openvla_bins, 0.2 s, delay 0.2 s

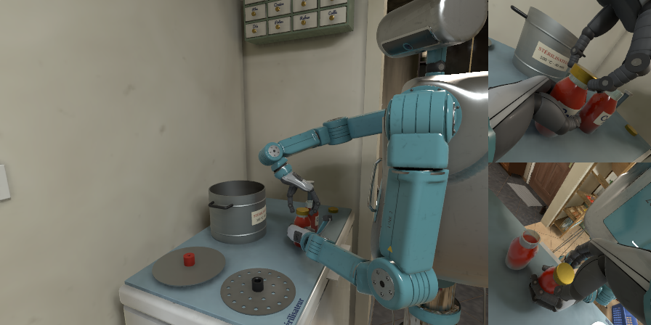R 199 163 1008, 4 98 19, 94 3 -34, 50, tips 15 14 124, 24 79 125, 6 79 125. L 220 240 1049, 48 9 87, 87 7 -49, 21, tips 16 -29 122, 21 -68 123, 4 -63 123. Base. Camera 504, -4 -98 -19

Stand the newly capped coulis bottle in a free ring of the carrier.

128 128 128 128 128 128 102 128 130 128 128 128 128 128 126 128 128 128 128 128 128 128 17 128 128 128 128 128 128 128 128 128 128 128 128
